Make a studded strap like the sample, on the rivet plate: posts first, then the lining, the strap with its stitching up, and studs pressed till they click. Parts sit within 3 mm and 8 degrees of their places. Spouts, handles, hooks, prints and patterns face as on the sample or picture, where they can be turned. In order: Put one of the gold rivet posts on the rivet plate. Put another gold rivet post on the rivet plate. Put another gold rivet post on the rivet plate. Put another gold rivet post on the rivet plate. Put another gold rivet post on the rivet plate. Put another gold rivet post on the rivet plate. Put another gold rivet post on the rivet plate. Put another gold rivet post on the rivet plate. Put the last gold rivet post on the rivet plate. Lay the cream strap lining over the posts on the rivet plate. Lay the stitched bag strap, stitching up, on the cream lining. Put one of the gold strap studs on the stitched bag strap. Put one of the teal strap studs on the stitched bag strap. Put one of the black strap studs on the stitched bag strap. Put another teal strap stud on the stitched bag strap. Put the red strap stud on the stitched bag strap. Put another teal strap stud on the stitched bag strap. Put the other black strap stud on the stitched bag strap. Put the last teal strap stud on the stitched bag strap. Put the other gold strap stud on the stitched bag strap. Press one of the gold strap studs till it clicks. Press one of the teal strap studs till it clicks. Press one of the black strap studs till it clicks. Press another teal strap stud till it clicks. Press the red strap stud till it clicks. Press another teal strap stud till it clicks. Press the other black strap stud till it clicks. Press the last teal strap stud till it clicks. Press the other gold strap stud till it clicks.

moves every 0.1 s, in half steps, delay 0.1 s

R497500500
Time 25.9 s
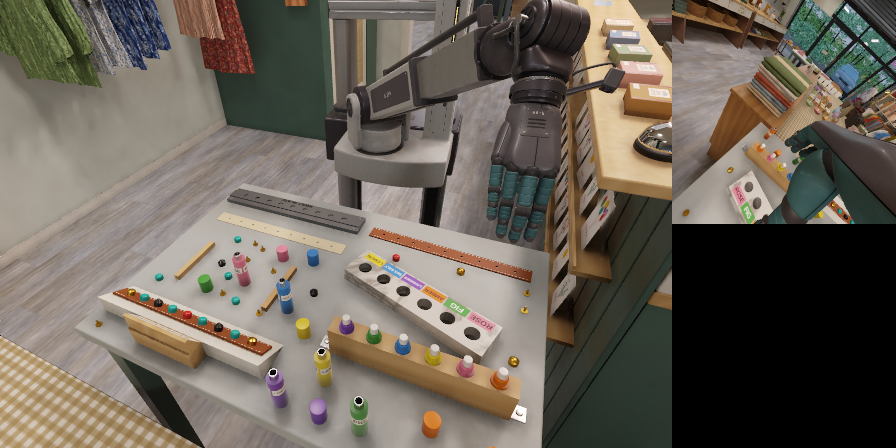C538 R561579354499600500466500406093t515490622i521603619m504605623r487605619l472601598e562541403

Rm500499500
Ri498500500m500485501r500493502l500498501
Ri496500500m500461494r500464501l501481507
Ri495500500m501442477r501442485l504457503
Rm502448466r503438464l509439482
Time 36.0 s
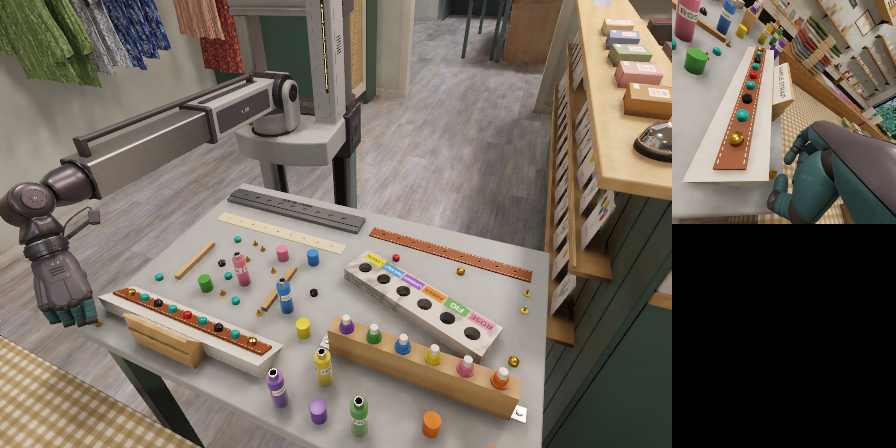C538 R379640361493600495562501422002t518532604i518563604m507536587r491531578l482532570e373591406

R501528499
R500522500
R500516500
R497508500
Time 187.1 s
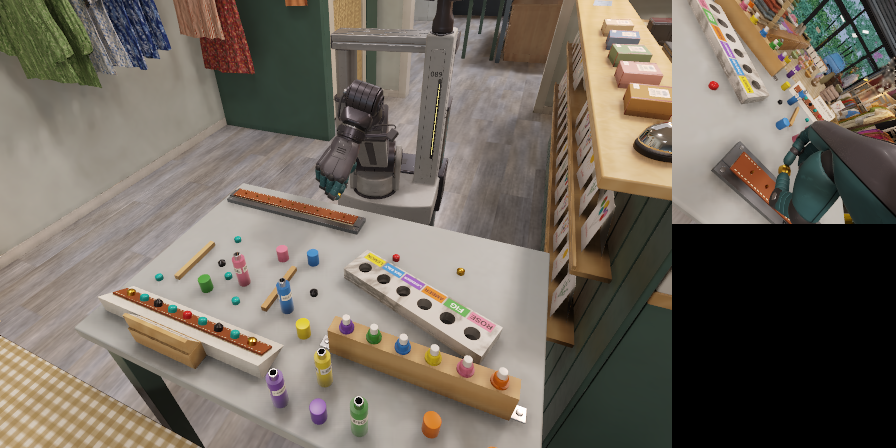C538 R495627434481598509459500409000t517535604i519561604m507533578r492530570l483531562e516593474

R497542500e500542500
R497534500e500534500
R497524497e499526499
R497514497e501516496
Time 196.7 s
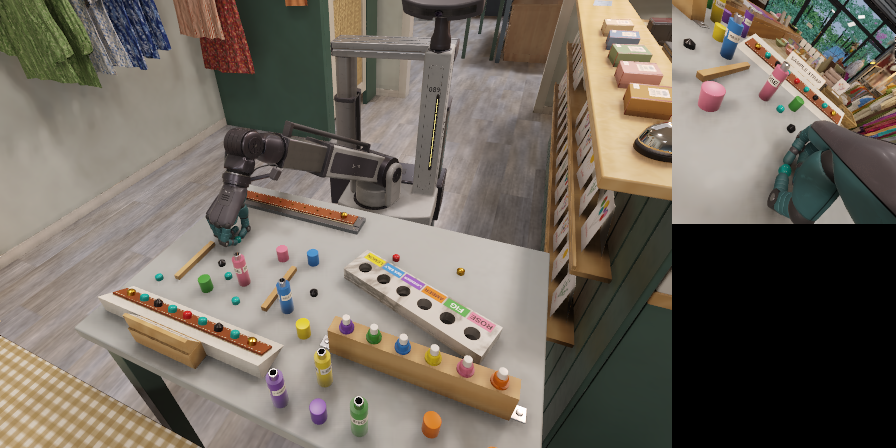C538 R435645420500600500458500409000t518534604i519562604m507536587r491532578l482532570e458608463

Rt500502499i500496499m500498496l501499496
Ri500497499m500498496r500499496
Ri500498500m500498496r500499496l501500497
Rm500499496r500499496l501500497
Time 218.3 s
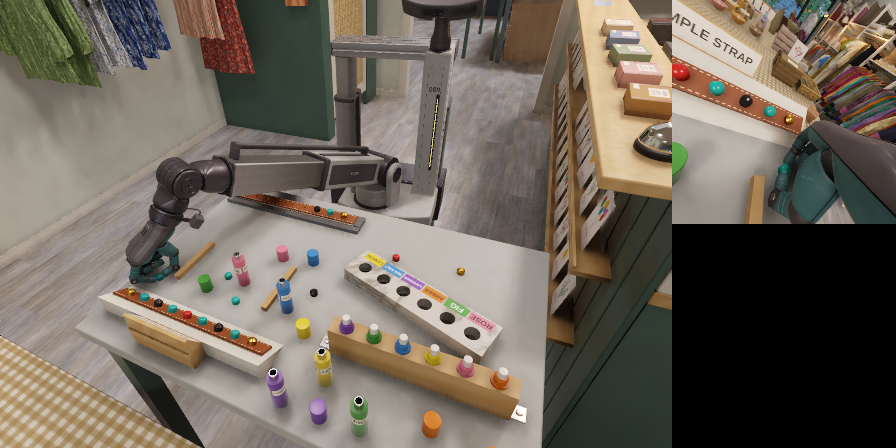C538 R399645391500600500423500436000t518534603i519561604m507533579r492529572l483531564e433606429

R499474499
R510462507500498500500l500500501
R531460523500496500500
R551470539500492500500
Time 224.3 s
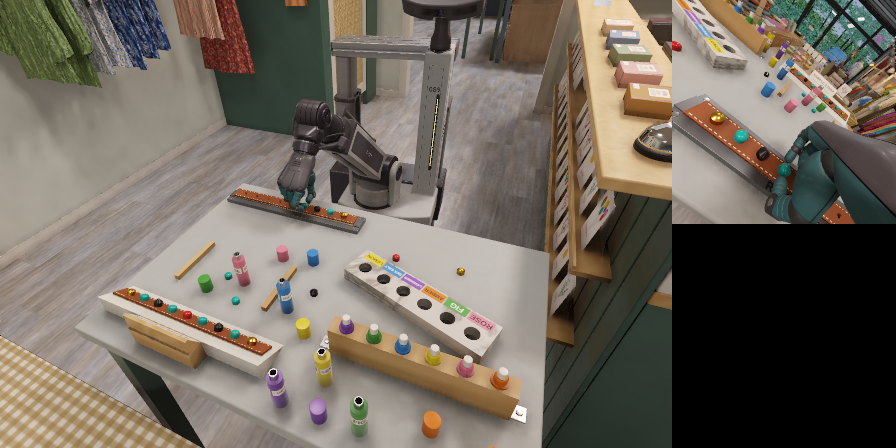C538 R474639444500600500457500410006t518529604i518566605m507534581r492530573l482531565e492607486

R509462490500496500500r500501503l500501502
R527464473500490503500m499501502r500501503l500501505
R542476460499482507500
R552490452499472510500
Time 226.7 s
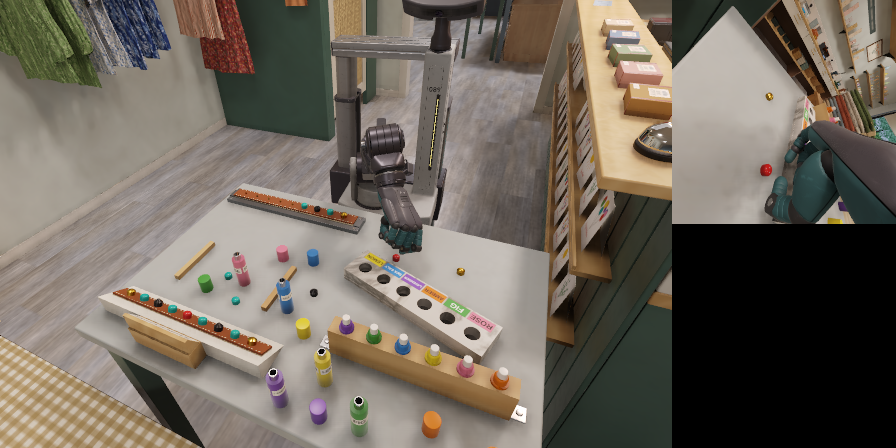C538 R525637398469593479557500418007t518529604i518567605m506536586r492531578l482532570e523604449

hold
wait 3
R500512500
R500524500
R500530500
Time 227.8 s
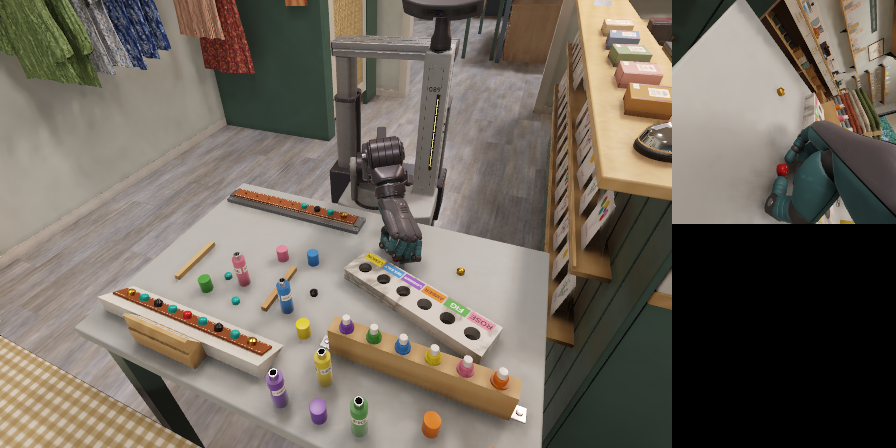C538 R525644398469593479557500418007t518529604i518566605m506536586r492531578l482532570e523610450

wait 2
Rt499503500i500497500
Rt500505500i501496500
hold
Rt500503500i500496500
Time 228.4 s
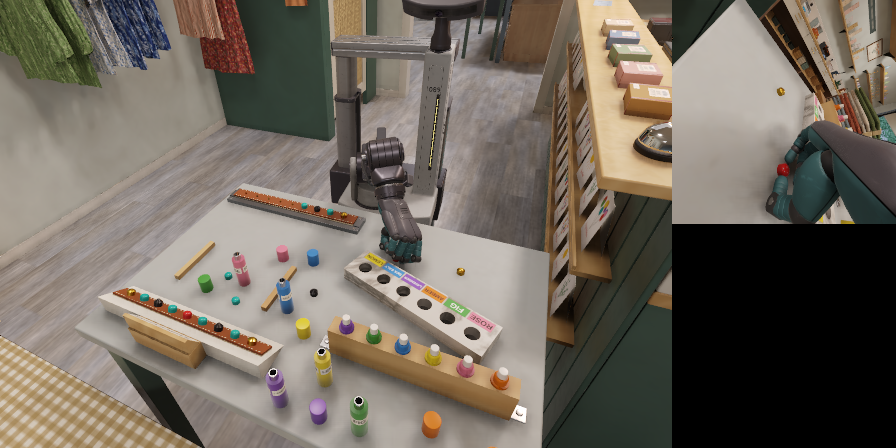C538 R525644398469593479557500418004t517531604i518565604m506536586r492531578l482532570e523611450

Ri500496500
Rt500501500
Ri500496500
Rt500500499i500499500r500500499
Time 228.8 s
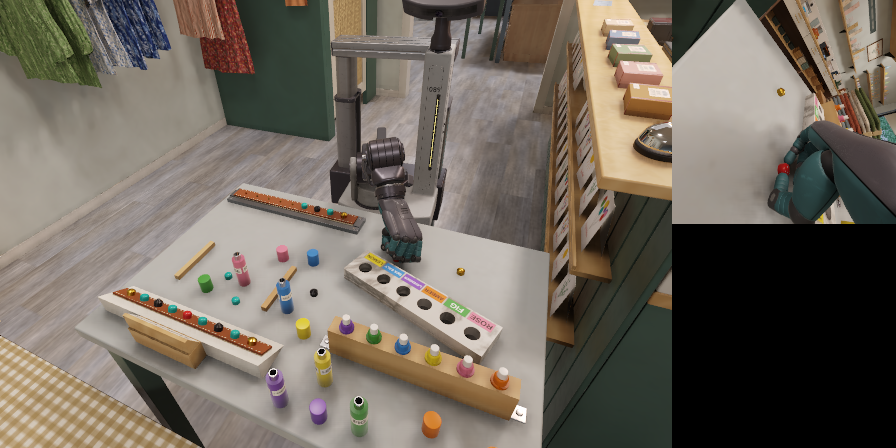C538 R525644398469593479557500418000t517534604i518563604m506536586r492531578l482532570e523611450

Ri500498500m500499496r500499496l501500497
Rt500502499i500497499m501498496l501499496
Rm501498496r500499496
Rm500498496r500499496l501499496
Rm500499496r500499496
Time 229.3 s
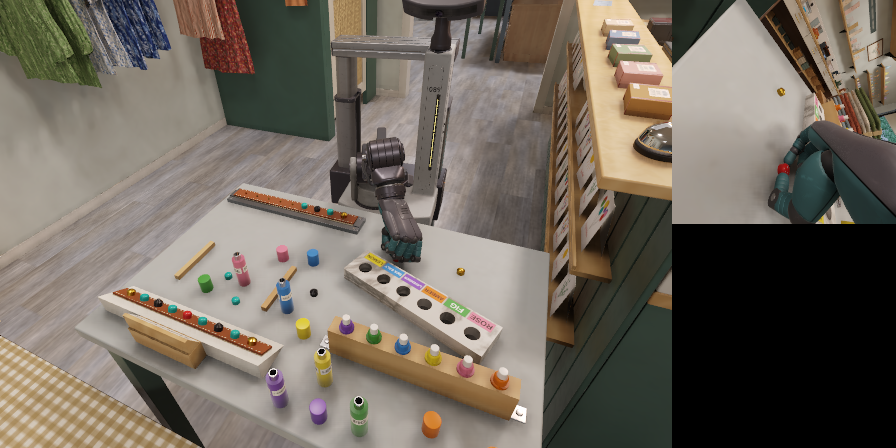C538 R525644398469593479557500418000t517534603i519561603m507534582r492530574l483531566e523611450

Rr500499496
Rm500500497r500500497
R497496500r500500497
R497478500
R485464505500502500500
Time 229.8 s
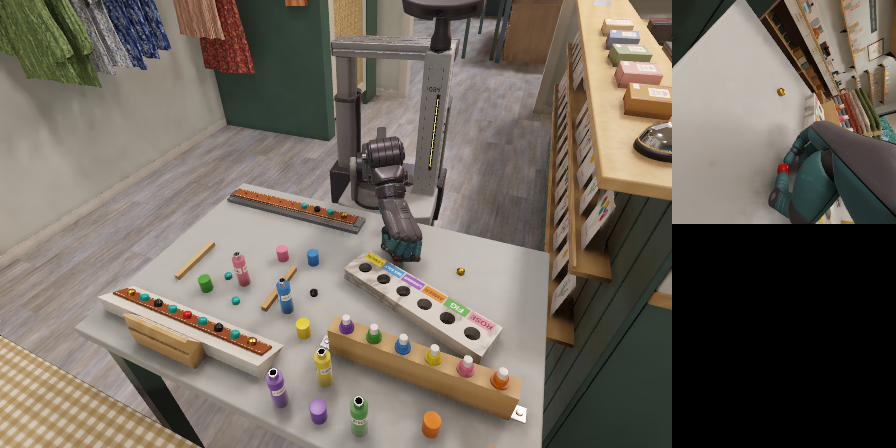C538 R525644398469593479557500418000t517534604i518561604m507534577r492530570l483531563e523610450

R464460516500508500500
R445468528500518500500m500500501r500500499
R429480536500526500500
R420490541500534500500
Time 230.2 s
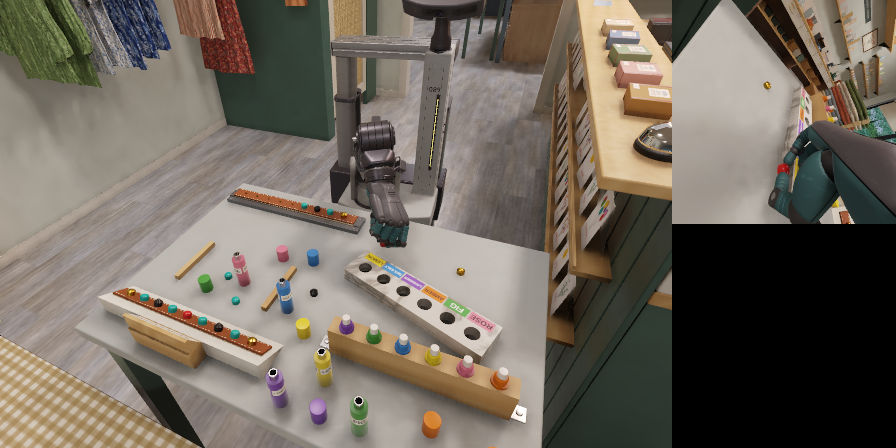C538 R517636403468593482549500413000t517534604i518561604m507534578r492529570l483531563e520604453

R417494541500536500500
R416494542501536501500
R414496547501538501500
R420496552501538501500t500502499
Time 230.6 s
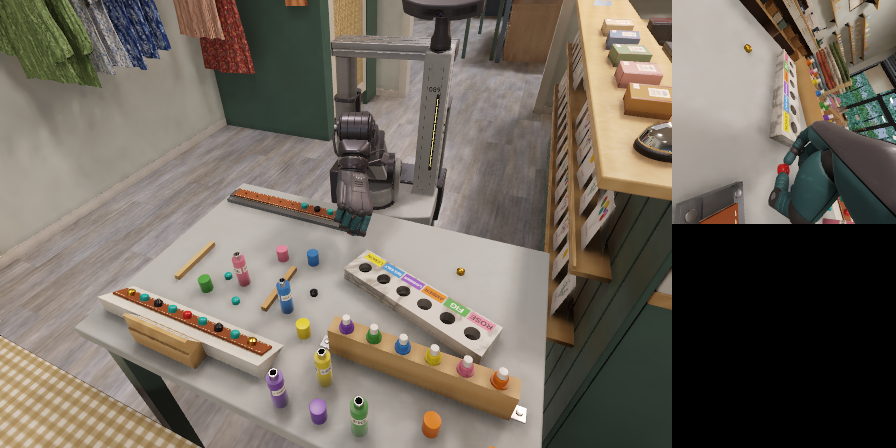C538 R499634413464593491524500403000t517534604i518561604m507534578r492529570l483531563e512603461

R423496557501536501500m500500499
R426496560501536501500
R431494564501538501500i501497499r499500498
R434494567501538501500
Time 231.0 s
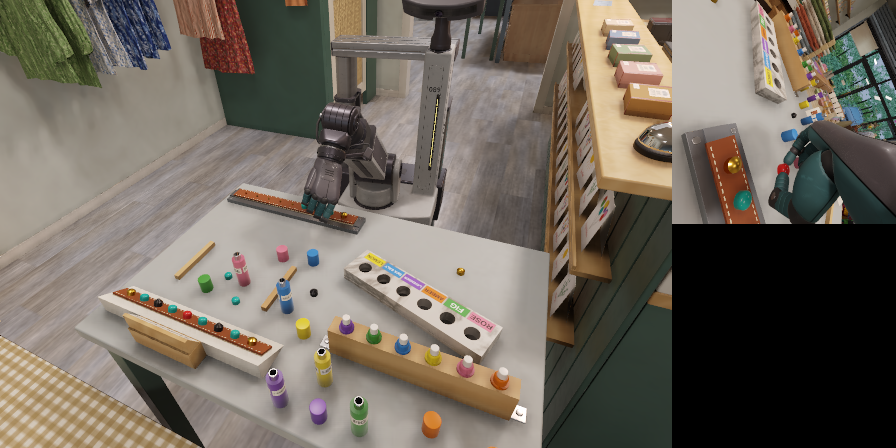C538 R483633426463593501497500400000t517535604i518561604m507534577r492529570l483531563e505603470

R434496567501536501500
R436498564501534501500
R439498558501534501500
R450500549501528501500
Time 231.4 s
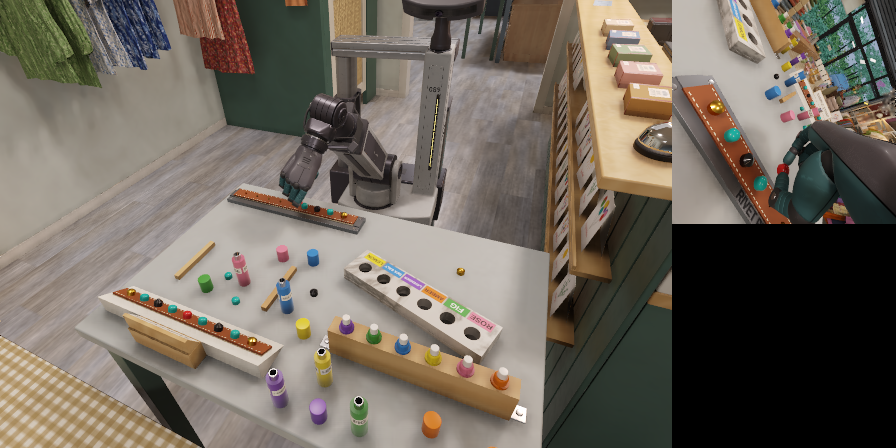C538 R469632441465593510471500404000t517535604i519561604m507534577r492529570l482531563e500602479

R459506539501520501500
R470512527501514501500
R486516512
R496514502
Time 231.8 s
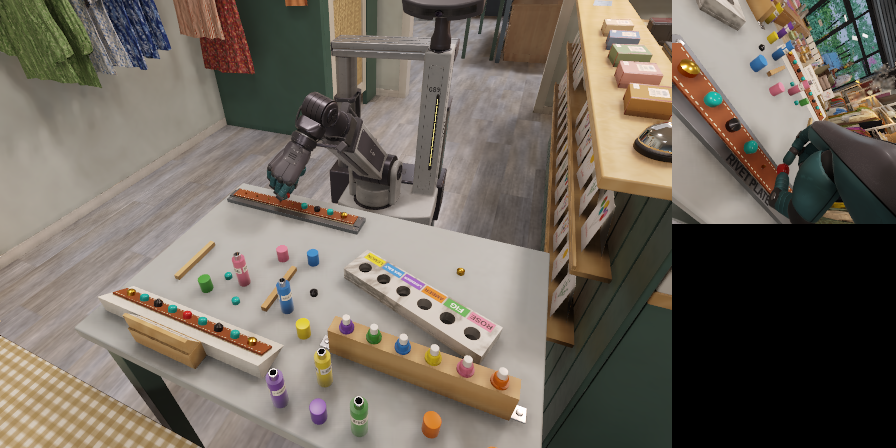C538 R462634449466593516458500409000t517535604i519561604m507534577r492529570l482531563e496604484

R499508499
Rt501502499i500498499m500500501r500500499
hold
hold
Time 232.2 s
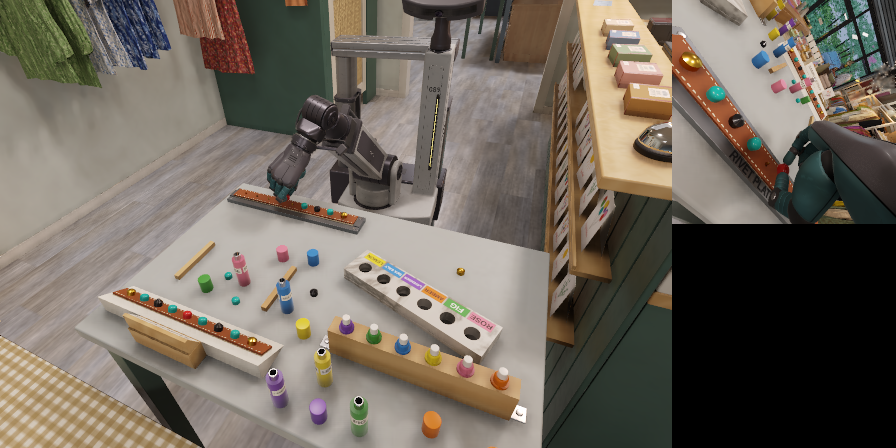C538 R462636450466593516458500409000t518534604i519561604m507534578r492529570l482531563e496605484

hold
hold
hold
R508504494500502500500
R518506492
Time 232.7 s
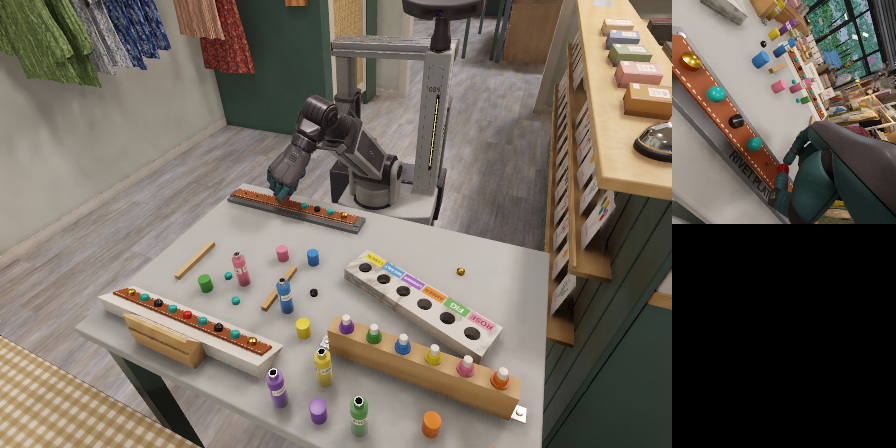C538 R462636450466593516458500409000t518534604i519561604m507534578r492529570l482531563e496605484

R515508492
R508508494
R504506496
R501506499
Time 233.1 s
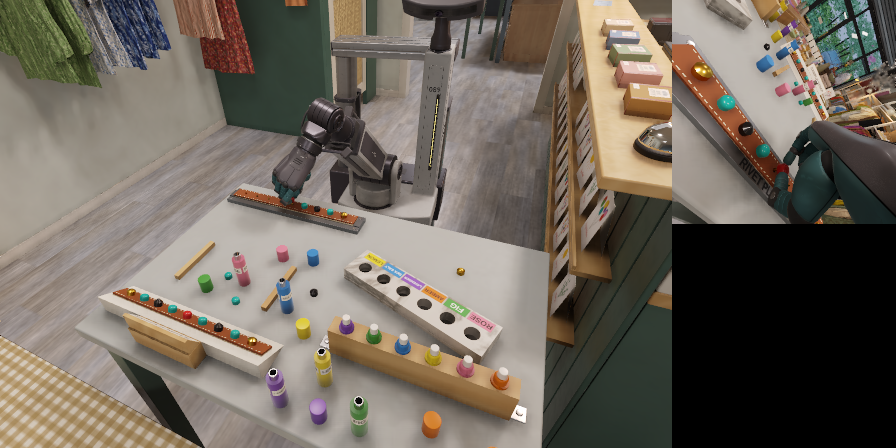C538 R465637448466593516457500410000t518534604i519561604m507534578r492529570l482531563e498607483

R499506499
R499506499
R499506499
R499506499
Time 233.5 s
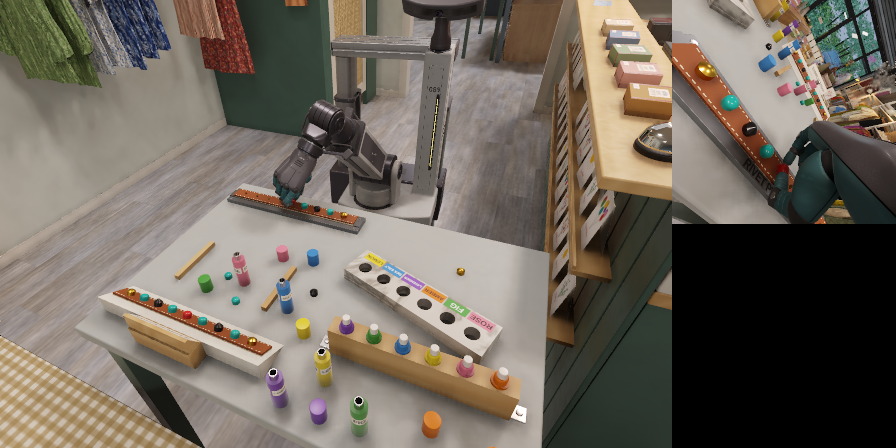C538 R465638448466593516457500410000t518534604i519561604m507534578r492529570l482531563e499608483

hold
hold
hold
Rt500501500i500499500r500500499
Rt500500499i500501500r500500499l500500499
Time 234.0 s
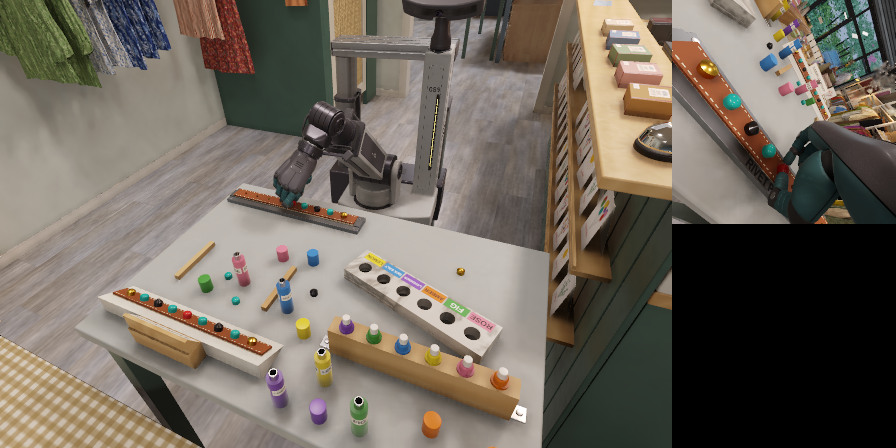C538 R465639448466593516457500410000t518534604i519561604m507534578r492530570l482531563e499608483

Rt500499500r499500500l499500500
Rt500499500r499500500l500500501
Rt500498500i500501500r500500501l501500501
Rt500498500r501500500l501500500
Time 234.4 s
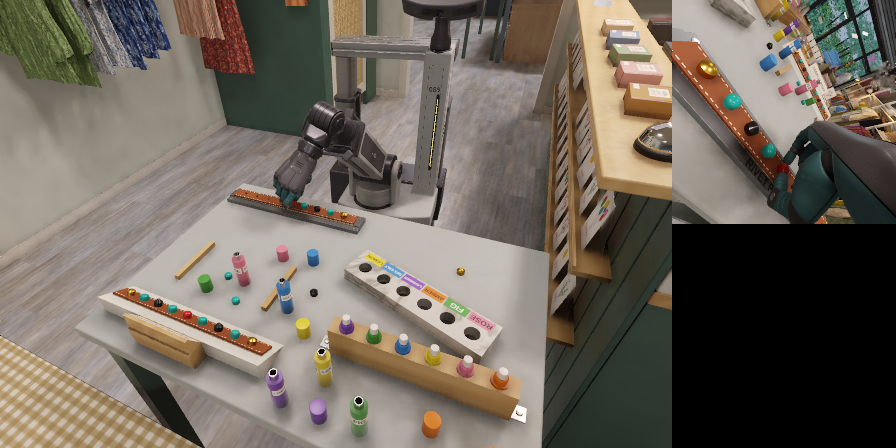C538 R465639448466593516457500410000t518534604i519563604m507534578r491529570l481530562e499608483

Rt500496500i499504501
Rm500501503r500500502l500501502
Rm500502505r499501503l500500504
Rm500501505r499500504l501500505
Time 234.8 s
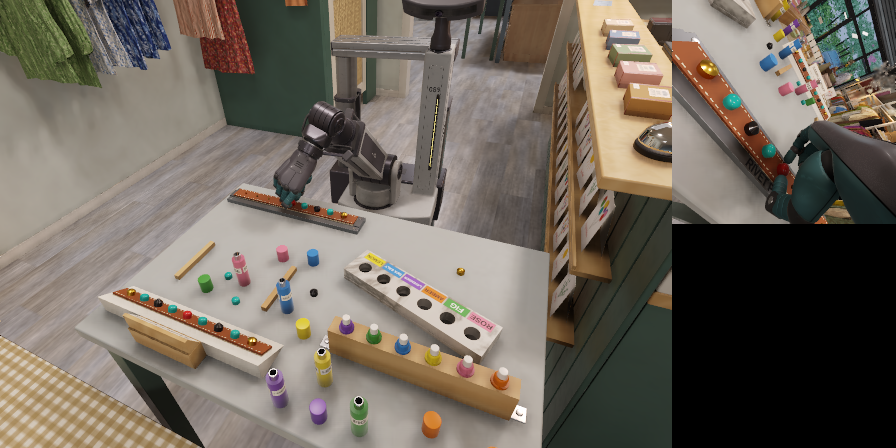C538 R465639448466593516457500410005t518530604i518566605m507534579r492529571l482531563e499608483

R499490499t499500500m500501505r500501503l501500504
R499474499m499501503r500501503
R495462485499500499500m499501503r500501503l500501502
R487456461498502496500l500501502
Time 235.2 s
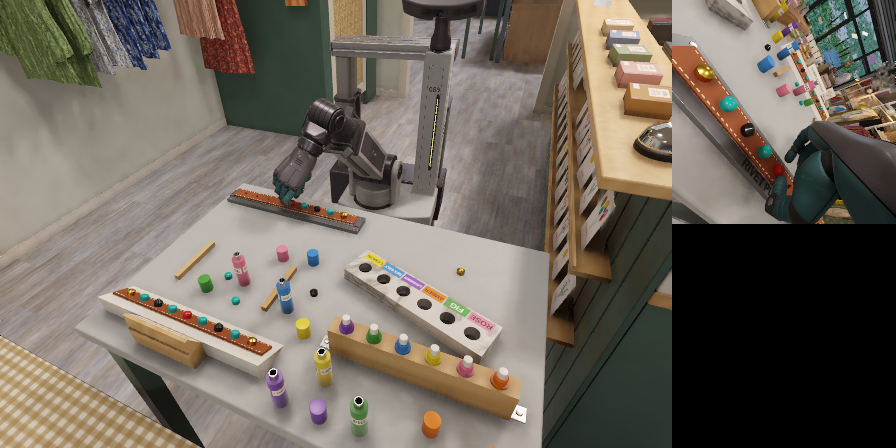C538 R465636448466593516457500410007t518529604i518567605m507535585r492531576l482531567e499606483

R479460434498504493500l500501502
R473470413494504489500m500501501l500501502
R470478402492506488500
R467480397491508486500
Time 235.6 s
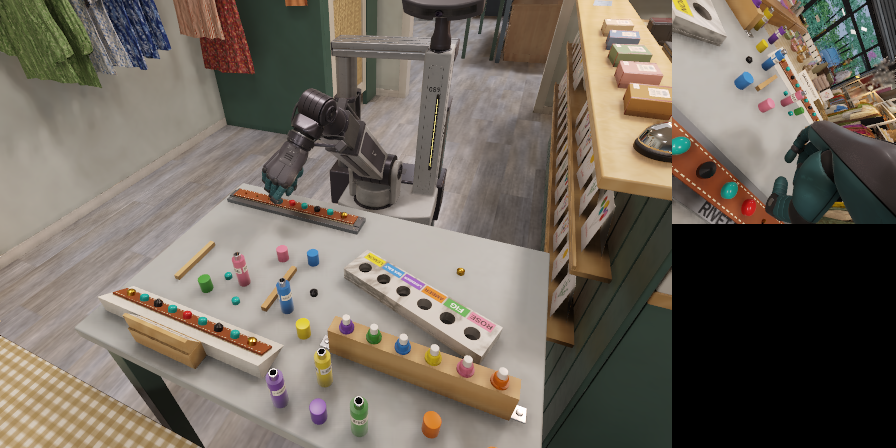C538 R462628435471595515455500411007t517529604i518567605m506536586r492531578l482532569e493597471

R467482397491506486500
R467482397491506486500
R467482397490508488500
R467482397490508488500
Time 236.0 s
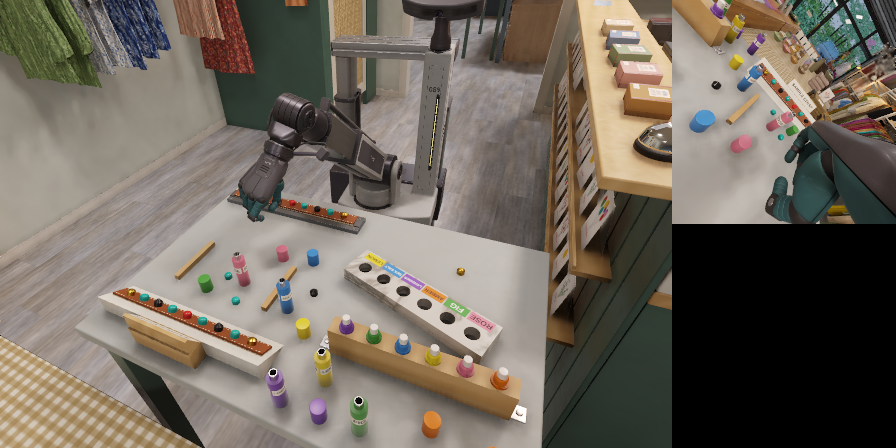C538 R455623413482598511450500413007t517529604i518567605m506536587r491531578l482532570e483590451

R468482395491506486500
R468482395491506486500
R467490397491508486500
R467500400490508488500
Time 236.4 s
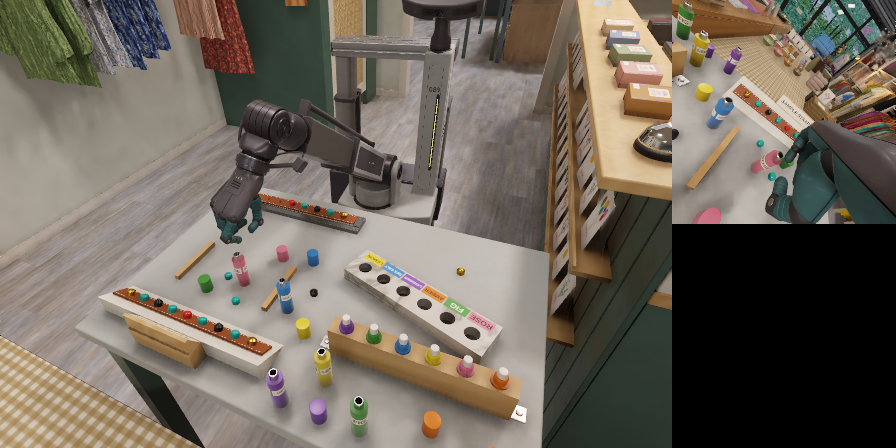C538 R448619390493600505446500416007t517529604i518567605m506536587r491531578l482532570e473584431

R474526419492506490500
R485558451494502495500
R493574478
R498568493
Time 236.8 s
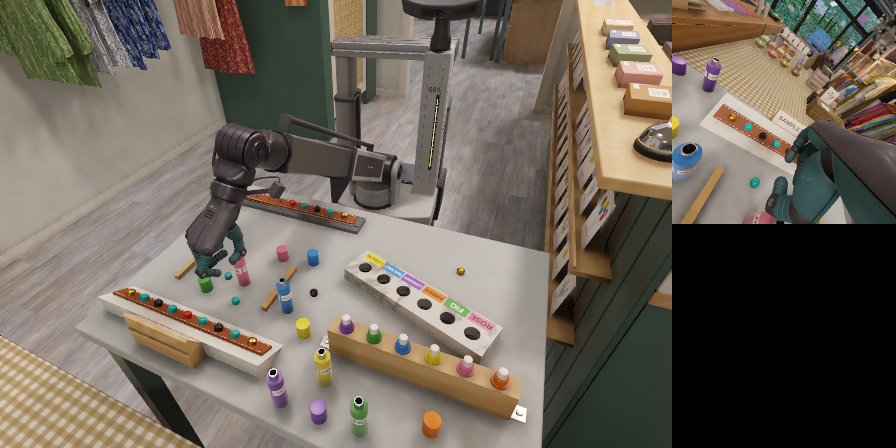C538 R443625373500600501442501418007t517529604i518567605m506536587r491531578l482532570e466588417

R500550500
R499532501
R499516501
R500508500
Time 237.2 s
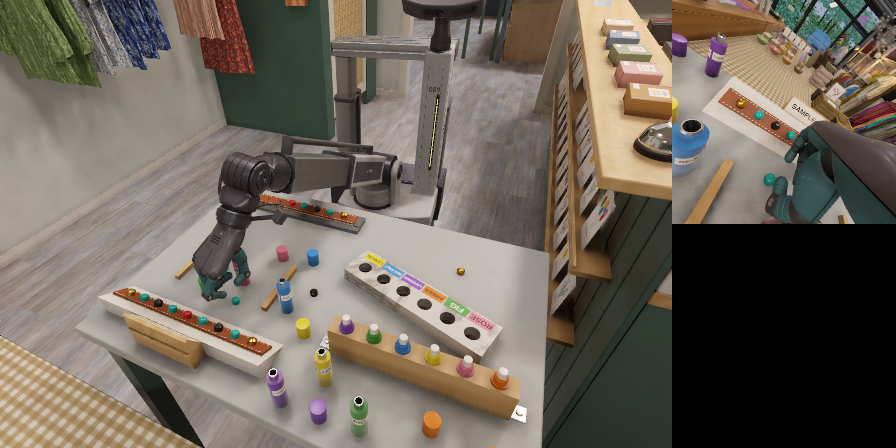C538 R443636372500600500442500418007t517529604i518567605m506536587r491531578l482532570e466598417

hold
R499500499
hold
hold
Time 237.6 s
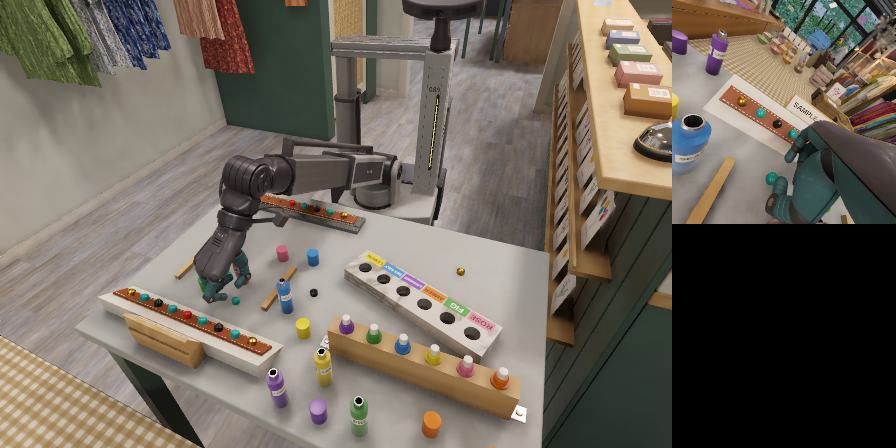C538 R443637372500600500442500418007t517529604i518567605m506536587r491531578l482532570e466599417

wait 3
R501512501
R503524503
R502530504
R500528503
